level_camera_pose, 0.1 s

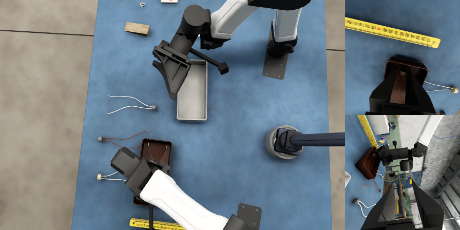R 5 751 197, -45 -7 -89, 6 -100 5, 45. L -57 885 -82, 1 99 -11, -99 2 11, 26. Camera 915, 0 98 18, 100 0 0
R501688299455493411506400505045 L486721229501599489401502511026

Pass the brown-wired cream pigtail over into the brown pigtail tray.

R501688299455493411506400504045 L485715230501599489401502511026
